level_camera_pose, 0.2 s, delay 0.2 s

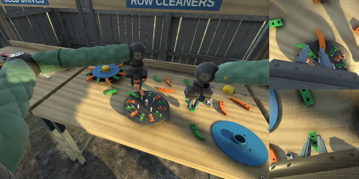R 302 479 446, 0 100 0, -99 0 13, 19. L 10 433 559, 0 100 1, 100 0 -9, 32. Base. Camera 514, 0 63 78, 100 0 0
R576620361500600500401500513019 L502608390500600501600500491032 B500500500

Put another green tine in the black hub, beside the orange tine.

R556610370500600500402500521000 L492608394500600500593500463032
